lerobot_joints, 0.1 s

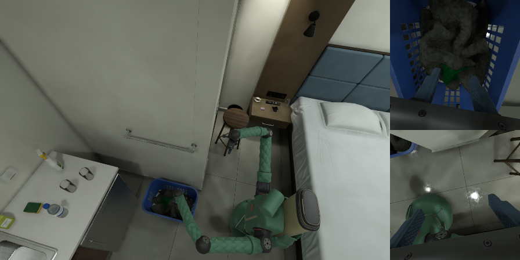R joints 170 60 -126 106 134 -115 43, 487 -417 893, 0 0 -100, 0 -100 0, 110. L joints 115 19 -126 85 -67 63 -137, 888 27 393, 11 -2 -99, 21 98 0, 50. Torso joints 30. Camera 647 527 2362, 11 -58 -81, -97 -24 4
{"right_j1.pos": 170.2, "right_j2.pos": 60.1, "right_j3.pos": -126.5, "right_j4.pos": 105.7, "right_j5.pos": 134.1, "right_j6.pos": -115.3, "right_j7.pos": 43.3, "right_grip.pos": 100, "left_j1.pos": 114.9, "left_j2.pos": 18.7, "left_j3.pos": -125.6, "left_j4.pos": 84.8, "left_j5.pos": -67.0, "left_j6.pos": 62.5, "left_j7.pos": -136.8, "left_grip.pos": 45, "t1.pos": 30.3}

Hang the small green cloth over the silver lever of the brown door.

{"right_j1.pos": 170.2, "right_j2.pos": 60.1, "right_j3.pos": -126.5, "right_j4.pos": 105.7, "right_j5.pos": 134.1, "right_j6.pos": -115.3, "right_j7.pos": 43.3, "right_grip.pos": 100, "left_j1.pos": 111.8, "left_j2.pos": 16.7, "left_j3.pos": -126.2, "left_j4.pos": 80.5, "left_j5.pos": -67.7, "left_j6.pos": 60.4, "left_j7.pos": -138.7, "left_grip.pos": 45, "t1.pos": 30.6}
